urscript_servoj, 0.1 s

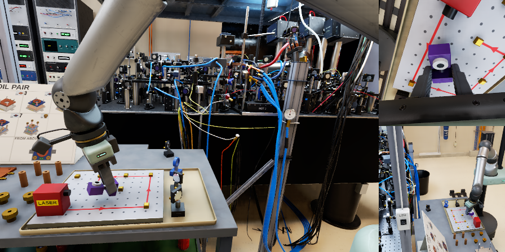R joints 39 52 9 86 -25 51 132, 495 -351 63, -19 -12 -98, 53 -85 0, 31. Torso joints 504. Camera 357 80 334, -12 -96 -27, -99 11 4
servoj([0.6866, 0.9100, 0.1637, 1.4923, -0.4316, 0.8909, 2.3019])
rq_move(182)
set_torso([0.504])

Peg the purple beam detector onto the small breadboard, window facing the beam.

servoj([0.7970, 0.8762, 0.2514, 1.5487, -0.3476, 0.7883, 2.2100])
rq_move(255)
